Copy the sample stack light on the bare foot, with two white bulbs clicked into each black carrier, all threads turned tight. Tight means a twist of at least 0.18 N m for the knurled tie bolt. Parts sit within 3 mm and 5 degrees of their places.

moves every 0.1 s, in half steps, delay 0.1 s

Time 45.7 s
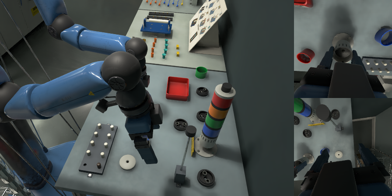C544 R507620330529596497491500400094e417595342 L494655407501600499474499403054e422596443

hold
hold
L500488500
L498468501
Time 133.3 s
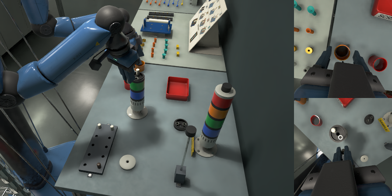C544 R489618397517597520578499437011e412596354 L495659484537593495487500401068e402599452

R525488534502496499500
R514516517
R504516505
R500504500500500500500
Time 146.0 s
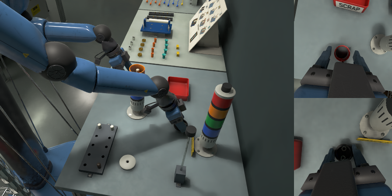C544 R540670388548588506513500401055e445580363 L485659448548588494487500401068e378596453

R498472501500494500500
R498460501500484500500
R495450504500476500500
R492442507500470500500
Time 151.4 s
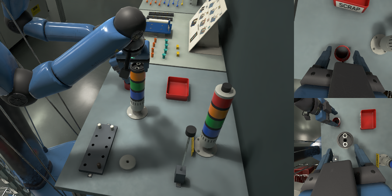C544 R491612397502589546600500497068e420594352 L485659448548588494487500401068e378596453

R448568447496530499500
R443572459494530502500
R441574470494528502500
R440576481494528502500
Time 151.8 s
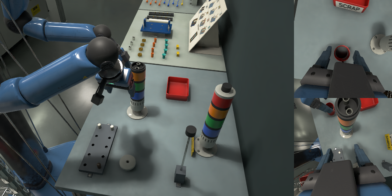C544 R480626384511590542597500474068e399599346 L485659448548588494487500401068e378596453

R438578490496530501500
R439580498496528501500
R442578503497526503500
R454570506497524503500
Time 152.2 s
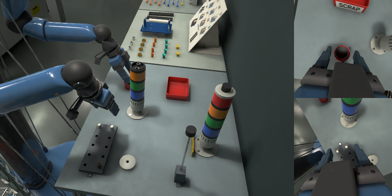C544 R467644381519592535589500454068e378598342 L485659448548588494487500401068e378596453

R468560506496520501500
R483548505498516501500
R492530502500510500500
R496512501
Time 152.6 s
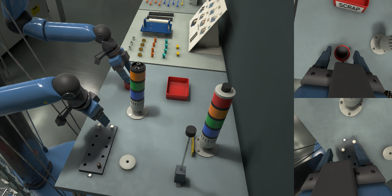C544 R459658382523593530580500440068e371596337 L485659448548588494487500401068e378596453

hold
R500500500
hold
R500500500500500500460
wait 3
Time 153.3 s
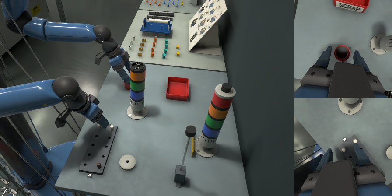C544 R459659382523593530579500439068e371596337 L485659448548588494487500401068e378596453

hold
hold
hold
hold
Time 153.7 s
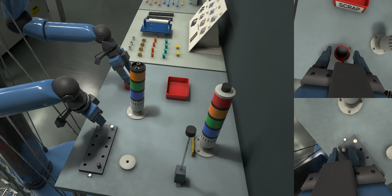C544 R459659382523593530579500439028e371596337 L485659448548588494487500401068e378596453

R502508499
R502526499
R500534500
R498530501
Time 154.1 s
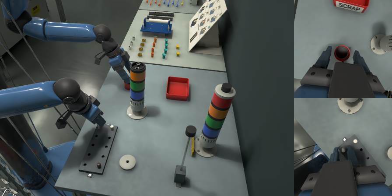C544 R459662382523593530579500439028e371596337 L485659448548588494487500401068e378596453

R500520500
hold
hold
hold
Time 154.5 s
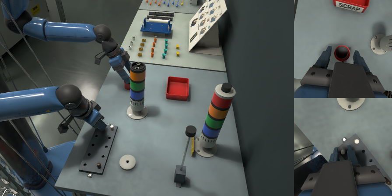C544 R459667382523593530579500439028e372596337 L485659448548588494487500401068e378596453

R498500501500500500472
hold
hold
hold
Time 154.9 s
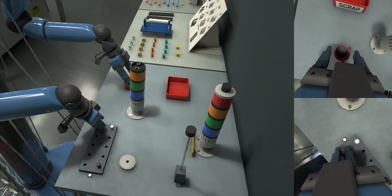C544 R459667383523593530579500439013e372596337 L485659448548588494487500401068e378596453

hold
hold
R500492500
R500480500
R501464504
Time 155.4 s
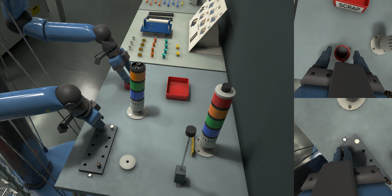C544 R459666383523593530579500439011e372596337 L485659448548588494487500401068e378596453

R500446513
R502432527
R505422542
R510418551
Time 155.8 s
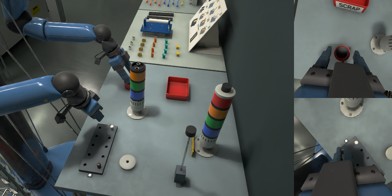C544 R459655385524593530579499439011e372596336 L485659448548588494487500401068e378596453

R515418556
R521420556
R529420554
R534420550
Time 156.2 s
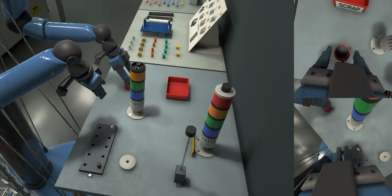C544 R462637397524593530579499439011e382598338 L485659448548588494487500401068e378596453

R541420546
R548424540
R556426533
R565428526
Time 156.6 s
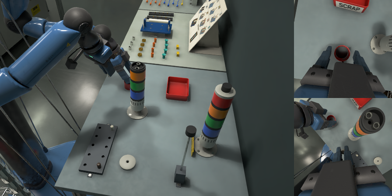C544 R471619408523593530579500439011e398599349 L485659448548588494487500401068e378596453

R572434517
R574446509
R573460499
R556484493
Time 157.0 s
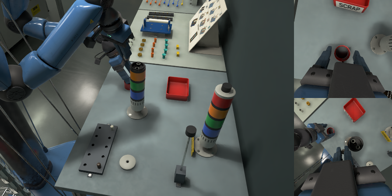C544 R487605412523593530579500439011e416595360 L485659448548588494487500401068e378596453

R532510494
R513520496
hold
hold
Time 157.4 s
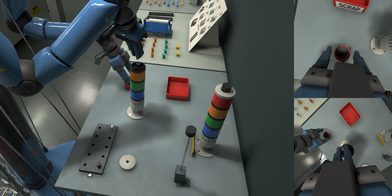C544 R495605411523593530579500439011e422593361 L485659448548588494487500401068e378596453

hold
hold
R504504501
R507506502
